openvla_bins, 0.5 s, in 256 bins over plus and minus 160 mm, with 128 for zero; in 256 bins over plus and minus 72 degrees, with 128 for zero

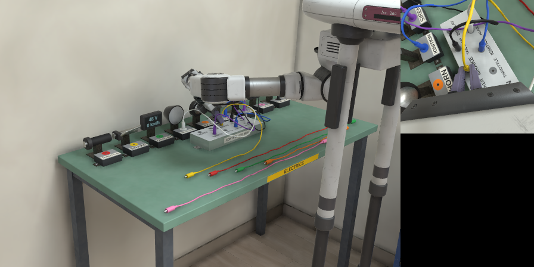R 79 -56 1961, 50 67 55, 47 33 -82, 12. Base. Camera 732, 1 -93 -37

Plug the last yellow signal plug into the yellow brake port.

128 127 127 128 128 128 60 128 128 128
